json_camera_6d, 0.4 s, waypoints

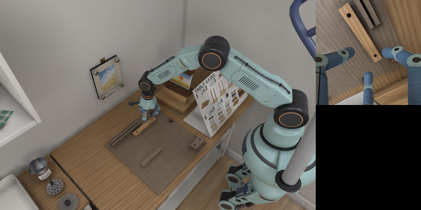R -55 54 1294, -4 66 75, 25 -72 65, 55, tips 0 -35 146, 30 18 146, -30 17 146. Base. Camera 1862, -2 -68 -73
{"arm": {"position": [-0.055, 0.054, 1.294], "rotation": [-0.968, -0.212, 0.137, 0.249, -0.722, 0.645], "gripper": 0.055, "thumb": [0.000, -0.035, 0.146], "index": [0.030, 0.018, 0.146], "middle": [-0.030, 0.017, 0.146]}, "base": [0.000, 0.000, 0.000]}

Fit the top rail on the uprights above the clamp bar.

{"arm": {"position": [-0.063, 0.075, 1.299], "rotation": [-0.974, -0.152, 0.171, 0.227, -0.722, 0.654], "gripper": 0.055, "thumb": [0.000, -0.036, 0.146], "index": [0.031, 0.018, 0.146], "middle": [-0.032, 0.018, 0.146]}, "base": [0.000, 0.000, 0.000]}
